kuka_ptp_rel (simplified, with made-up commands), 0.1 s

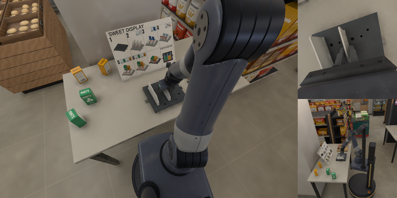R joints 7 24 118 19 23 -39, 431 -20 900, 30 9 -95, 27 -96 0, 17. Torso joints 494. Base. Head -9 58. Camera 8 142 1505, 52 -8 -85, -16 -99 0

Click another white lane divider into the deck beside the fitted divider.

GRIP(23.1)
